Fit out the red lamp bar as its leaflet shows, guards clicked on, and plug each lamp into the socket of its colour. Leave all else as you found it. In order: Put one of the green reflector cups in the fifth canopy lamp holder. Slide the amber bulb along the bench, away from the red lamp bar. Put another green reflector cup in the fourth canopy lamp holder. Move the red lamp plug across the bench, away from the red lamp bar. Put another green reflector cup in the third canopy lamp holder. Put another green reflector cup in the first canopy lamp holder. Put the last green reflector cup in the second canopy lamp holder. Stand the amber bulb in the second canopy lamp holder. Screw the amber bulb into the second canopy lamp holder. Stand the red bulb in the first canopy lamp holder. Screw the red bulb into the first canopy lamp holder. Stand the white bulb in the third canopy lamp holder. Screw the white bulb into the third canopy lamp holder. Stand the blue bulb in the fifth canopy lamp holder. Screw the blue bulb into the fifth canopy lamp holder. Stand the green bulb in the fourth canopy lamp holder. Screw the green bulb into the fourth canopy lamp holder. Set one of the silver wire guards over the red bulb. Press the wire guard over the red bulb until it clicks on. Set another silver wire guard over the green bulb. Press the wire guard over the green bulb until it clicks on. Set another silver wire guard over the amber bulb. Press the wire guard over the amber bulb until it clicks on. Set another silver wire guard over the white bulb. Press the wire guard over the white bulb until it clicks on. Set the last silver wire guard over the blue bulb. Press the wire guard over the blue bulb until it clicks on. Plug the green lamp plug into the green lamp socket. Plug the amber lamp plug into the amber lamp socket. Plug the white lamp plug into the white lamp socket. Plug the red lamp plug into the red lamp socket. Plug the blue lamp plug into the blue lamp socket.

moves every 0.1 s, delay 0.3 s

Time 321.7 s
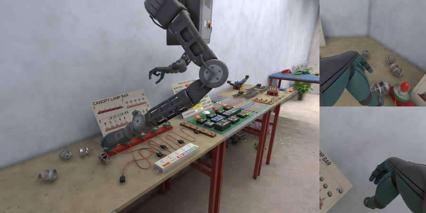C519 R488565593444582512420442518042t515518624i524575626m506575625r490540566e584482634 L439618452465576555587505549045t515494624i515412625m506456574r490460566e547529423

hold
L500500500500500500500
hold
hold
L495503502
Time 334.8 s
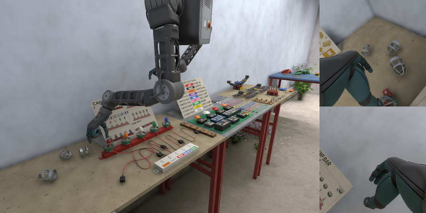C519 R487565593444582512420442518042t515518624i524575626m506575625r490540566e584482634 L416617472504600505576494565052t512500624i515411626m506457574r490460566e508546436

L501501497t514474498
L494494498497497506500t513474498
L485488498501495509500t509478498
L475487499506492511500t497504501
L465493500511490513500t491518502
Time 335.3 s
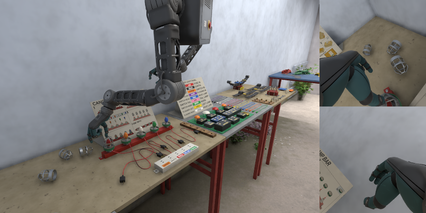C519 R488565593444582512420442518042t515518624i524575626m506575625r490540566e584482634 L417616471503600503575496566038t521487624i515411626m506457574r490460566e509546436

L456504500514487516500t490520502
L453515500516486519500
L457523500515485520500
L463526500513487518500e474500509
L473524501510490514500t499501500e473499502
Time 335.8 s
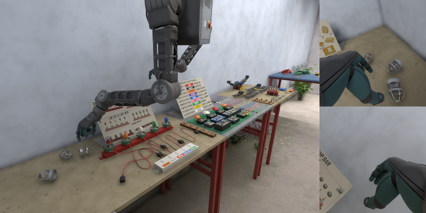C519 R488565593444582512420442518042t515518624i524575626m506575625r490540566e584482634 L400614471480597517564500577042t517491625i515411626m506457574r490460566e505546438

L483518499506493510500e478498498
L492511499503496506500e488499500
L497505500
hold
hold
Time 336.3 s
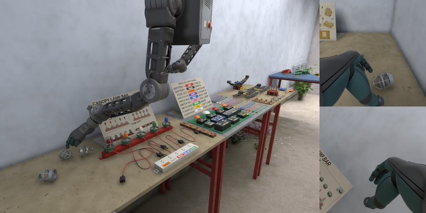C519 R488565593444582512420442518042t515518624i524575626m506575625r490540566e584482634 L384624472453584527549500587046t515495625i515411626m506457574r490460566e493546442

hold
L496503498
L490506496
L483510493500499500500
L479514492
L481518494
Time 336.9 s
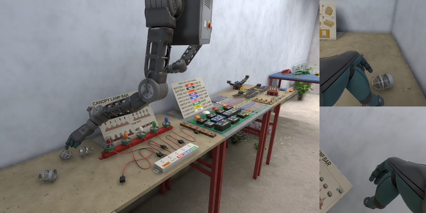C519 R488565593444582512420442518042t515518624i524575626m506575625r490540566e584482634 L383625471452584527549500587046t515495625i515411626m506457574r490460566e492546443

L486520497
L492520501
L494519502
L496515502
L497510501
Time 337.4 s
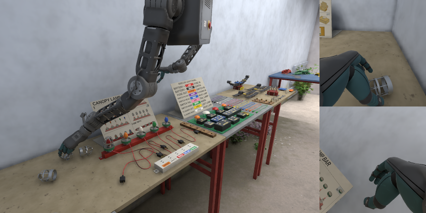C519 R488565593444582512420442518042t515518624i524575626m506575625r490540566e584482634 L375633469452584526548500588046t515495625i515411626m506457574r490460566e480544447

L499505500
hold
hold
hold
hold
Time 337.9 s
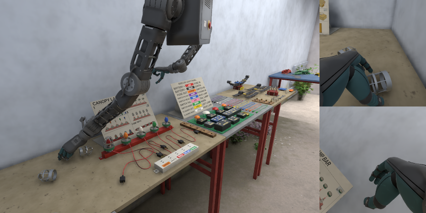C519 R488565593444582512420442518042t515518624i524575626m506575625r490540566e584482634 L373639469452584526548500588046t515495625i515411626m506457574r490460566e472541452

L500500501t500490500i500510500
hold
Lt500490500i500510500
Lt500491500i500510500
Lt500492500i500505500
Lt500497499i500506499m500500499
Lt501489498i501513497m500500497r500500497
